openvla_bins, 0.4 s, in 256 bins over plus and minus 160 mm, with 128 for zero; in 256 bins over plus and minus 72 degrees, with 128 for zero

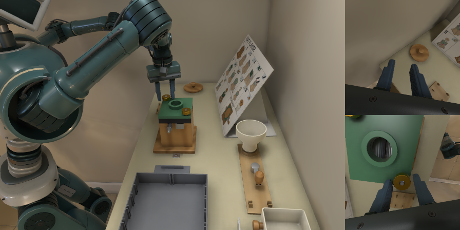R -24 -70 991, 7 84 54, -96 20 -20, 39. L -106 -315 1263, 65 35 68, 55 40 -73, 29. Base. Camera 618, -8 -85 -52

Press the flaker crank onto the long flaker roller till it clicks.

126 109 116 128 128 128 91 128 128 128 128 128 128 67 128 128 128
